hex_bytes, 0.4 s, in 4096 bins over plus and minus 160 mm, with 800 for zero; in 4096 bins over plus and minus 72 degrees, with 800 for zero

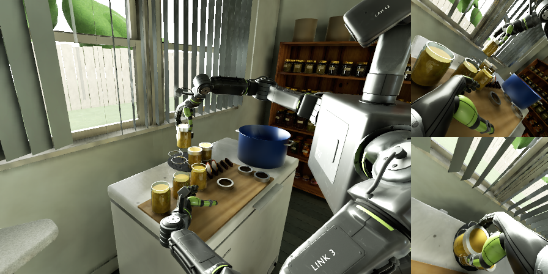R -85 293 945, 1 100 -1, -65 1 76, 65, tips 16 6 125, 24 86 126, 6 86 126, -10 43 56, -22 42 51. L 13 457 660, 75 21 62, 64 0 -77, 90, tips 15 6 125, 21 -99 126, 4 -100 125, -12 -100 122, -27 -97 106. Base. Camera 527, 1 34 94, 100 -4 0

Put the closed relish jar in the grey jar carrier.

713AEC8C57F97F88777AE8008008008008008008008008008008008008008008008008008008008008000E4800800800800800800800800800800800800800800800800800800
